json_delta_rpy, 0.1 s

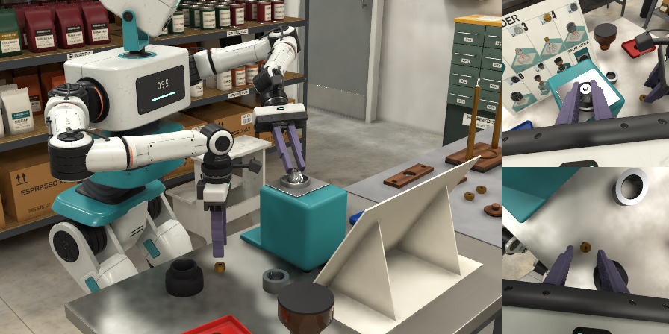R 451 -211 65, 0 0 -100, 44 -90 0, 48. L 556 -37 222, 57 -54 -62, -68 -73 0, 21. Base. Camera 1128 -1237 729, -47 81 -36, 87 50 -1

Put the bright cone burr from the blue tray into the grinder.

{"left": {"position": {"x": 0.0, "y": 0.0, "z": -2.5}, "grip": 0.00}}
